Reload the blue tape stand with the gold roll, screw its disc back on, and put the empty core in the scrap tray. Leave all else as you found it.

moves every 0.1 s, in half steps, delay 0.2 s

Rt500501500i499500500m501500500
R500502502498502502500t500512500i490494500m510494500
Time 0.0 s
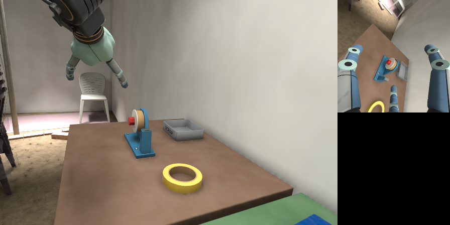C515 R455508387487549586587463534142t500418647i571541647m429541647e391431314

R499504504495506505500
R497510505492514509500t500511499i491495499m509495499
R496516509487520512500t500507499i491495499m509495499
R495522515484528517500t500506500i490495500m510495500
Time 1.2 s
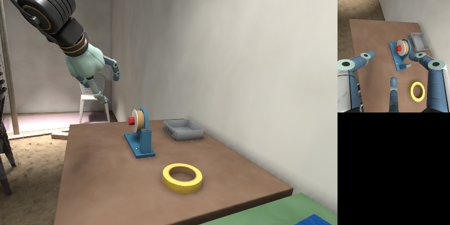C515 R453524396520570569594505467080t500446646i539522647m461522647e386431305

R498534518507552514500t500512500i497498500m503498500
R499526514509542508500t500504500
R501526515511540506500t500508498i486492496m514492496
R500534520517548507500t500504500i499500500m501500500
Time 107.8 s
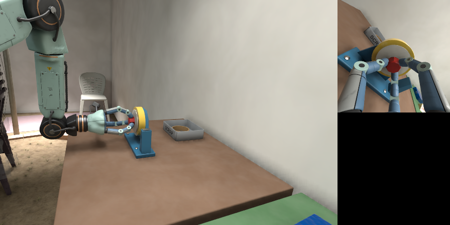C515 R468559427592500538536462415024t500479645i517511645m484512645e415474382

R498500500549500520500
R498498500538500516500
R498498500536500515500
R498498500536500515500
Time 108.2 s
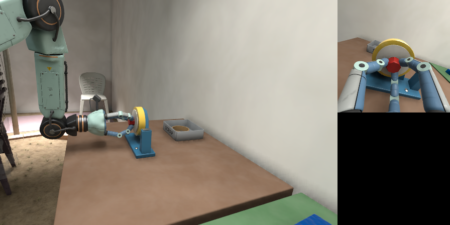C515 R468559427592500538538520410024t500479645i517511645m484512645e415474382

R498498500536500513500
R498498500536500513500
R498498500536500515500
R498498500536500515500i464477469m535475468
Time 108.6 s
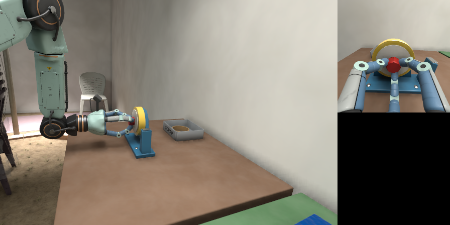C515 R468559427592500539534548419024t500479645i517511645m484512645e415474382

R498498500536500513500
R498498500536500513500
R498498500536500515500m534474468
R498498500536500515500
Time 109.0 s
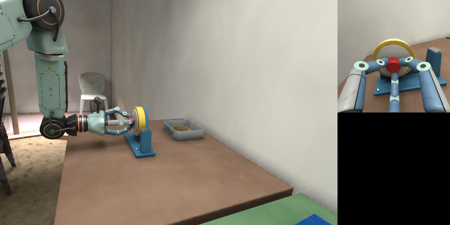C515 R468559427592500539527571435025t500479645i517510645m485513645e415474382

R498498500534500515500i462479468m533473469
R498498500526500511500
R498496498519500506500i461481468m531471469
R498496498515500505500
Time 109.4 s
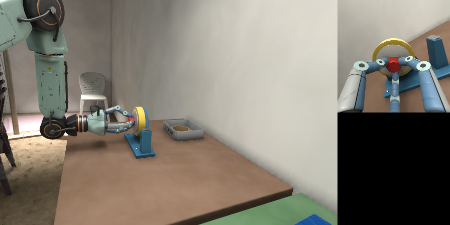C515 R468559427592501539518588456025t500479645i519508645m486514645e415474382

R499496496513500505500i459483468m528469470
R500498498496500497500
R500498498493500496500i458484468m527467470
hold
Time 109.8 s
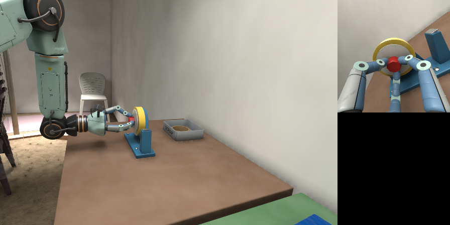C515 R468559428592500539514593466025t500479645i521507645m489515644e415474382

hold
Ri458484468m527467470
R498498498t500520490i472488484m521478483
Rt500504498i494498498m504496498
R496498497t500498500i501501500m499501500
Rt500496500i502502500m497501500
R496500497t500492500i506504500m490503500
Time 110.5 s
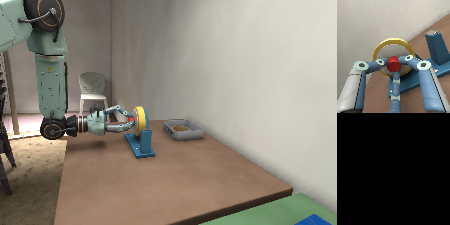C515 R467559428592500539516591463027t500478645i521508646m487516645e415474382

R493500496t500477501i518513500m477509500
R487498495500500502500t500481501m474508500
R479494492497500504500i512509501m483504501
R472488488496500509500i504504500
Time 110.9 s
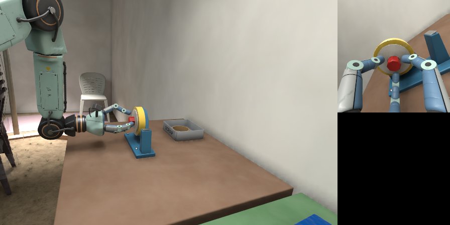C515 R466559427592500539516592463055t500463646i531516646m473521646e415474382

R468478485493502515500
R471468484490502520500m500499500
R472462486489502526500
R476460487488502530500
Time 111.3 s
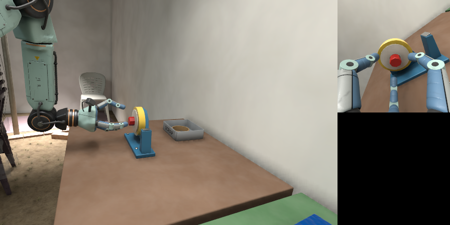C515 R460555424592509538507591459074t500455646i539522646m461523647e410467379

R476458487485502532500
R476458489488500530500
R477464491491498527500
R481472494492498521500
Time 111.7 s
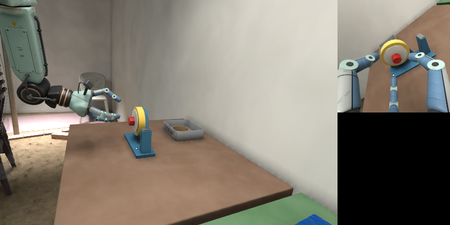C515 R454547421588533535487586451074t500455646i539522646m461523646e406450362

R486480497495498515500
R492488500498500510500
R498494500
R500498500
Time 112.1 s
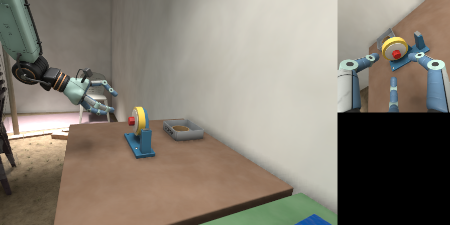C515 R450542420581547534476581446074t500455646i539522646m461523646e404442348

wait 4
R502500498
hold
hold
hold
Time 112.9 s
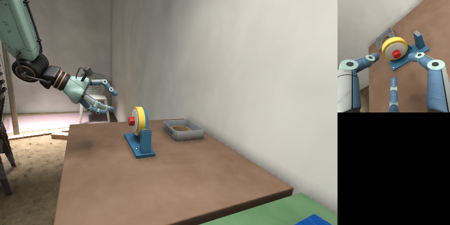C515 R450542420581548534475581446074t500455646i539522646m461523646e404441347

hold
hold
hold
hold
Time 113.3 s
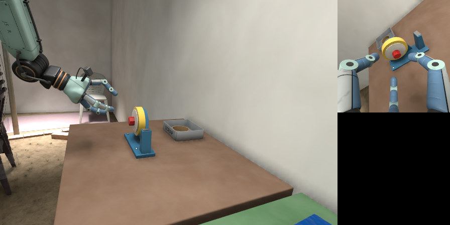C515 R450542420581548534475581446074t500455646i539522646m461523646e404441347

hold
hold
hold
hold
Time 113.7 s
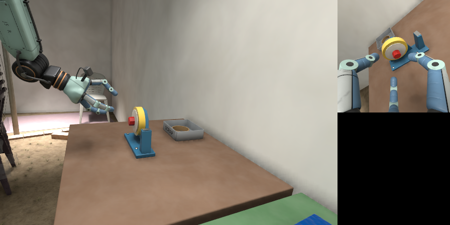C515 R450542420581548534475581446074t500455646i539522646m461523646e404441347

done
